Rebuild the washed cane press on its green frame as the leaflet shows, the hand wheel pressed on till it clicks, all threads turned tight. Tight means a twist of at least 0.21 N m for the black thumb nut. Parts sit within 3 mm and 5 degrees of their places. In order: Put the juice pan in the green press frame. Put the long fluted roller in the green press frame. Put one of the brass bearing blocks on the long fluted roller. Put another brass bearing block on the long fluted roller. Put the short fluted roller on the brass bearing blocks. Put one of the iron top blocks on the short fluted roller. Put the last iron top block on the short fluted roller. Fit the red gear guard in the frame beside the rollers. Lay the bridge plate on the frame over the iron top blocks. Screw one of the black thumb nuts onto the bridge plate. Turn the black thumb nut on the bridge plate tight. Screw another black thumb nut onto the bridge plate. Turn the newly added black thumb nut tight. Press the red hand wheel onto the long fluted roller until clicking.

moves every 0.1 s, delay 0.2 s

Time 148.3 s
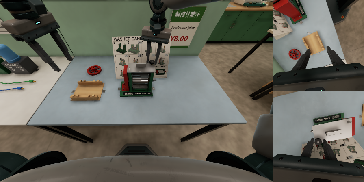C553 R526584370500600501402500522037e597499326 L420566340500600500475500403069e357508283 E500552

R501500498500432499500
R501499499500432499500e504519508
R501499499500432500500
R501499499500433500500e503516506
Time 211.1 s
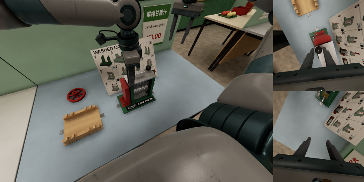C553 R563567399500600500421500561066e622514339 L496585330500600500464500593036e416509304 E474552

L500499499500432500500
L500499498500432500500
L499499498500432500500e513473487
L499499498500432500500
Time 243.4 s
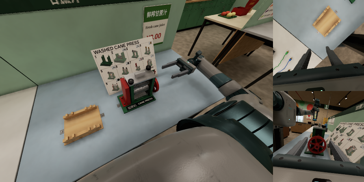C553 R552597365410500456456500590090e638599314 L396567268500600500598500478063e342532211 E474552

hold
hold
hold
hold
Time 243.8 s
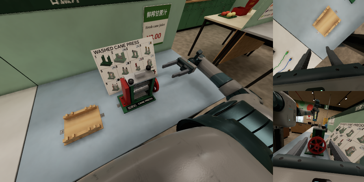C553 R552597365410500456456500590090e638599314 L396567268500600500598500478063e342532211 E474552

hold
hold
hold
hold
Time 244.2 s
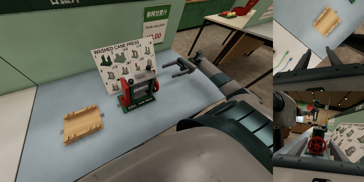C553 R552597365410500456456500590090e638599314 L396567268500600500598500478063e342532211 E474552

done
